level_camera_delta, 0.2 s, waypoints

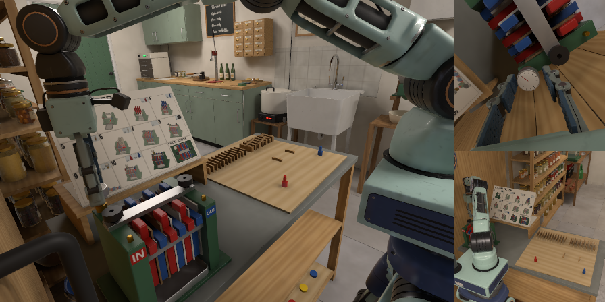R -270 240 421, 0 100 0, 44 0 -90, 50. Base. Camera 486, -2 38 93, 100 4 0

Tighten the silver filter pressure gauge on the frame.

R500500500500477500500 B500500500
